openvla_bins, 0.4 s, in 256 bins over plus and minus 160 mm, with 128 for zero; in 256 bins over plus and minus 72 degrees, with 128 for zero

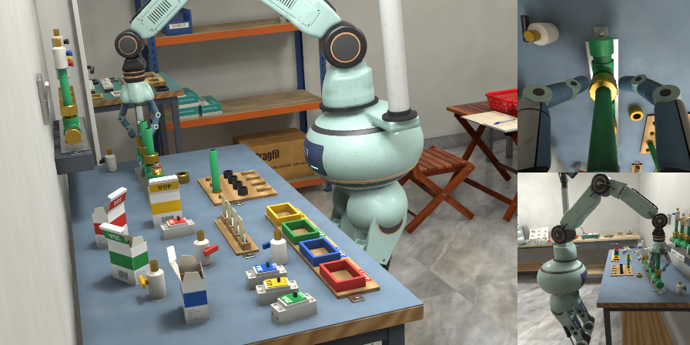R -329 -110 1937, 7 95 31, 95 3 -31, 42, tips 0 -29 146, 25 15 146, -25 15 146. Base. Camera 574, -8 -95 -30

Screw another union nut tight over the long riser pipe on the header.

128 130 129 128 130 129 60 128 131 128 125 126 128 130 126 128 128 128 128
